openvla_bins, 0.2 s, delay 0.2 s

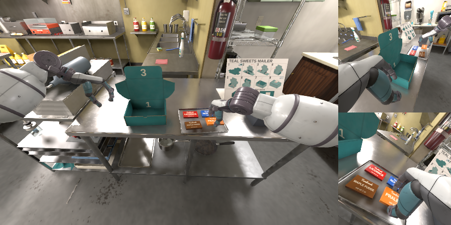R 254 39 689, 0 72 69, -3 -69 72, 50, tips 22 21 153, 30 91 154, 6 92 154. L -336 -61 633, 31 87 40, -68 49 -54, 41, tips 21 -27 154, 29 -88 155, 6 -89 154. Base. Head 0 42. Camera 549, 0 -74 -67

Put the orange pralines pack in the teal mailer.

98 110 118 128 128 128 76 128 128 128 128 128 128 128 128 128 128 128 128 128 128 128 88 128 128 128 128 128 128 128 128 128 128 128 128 128 128
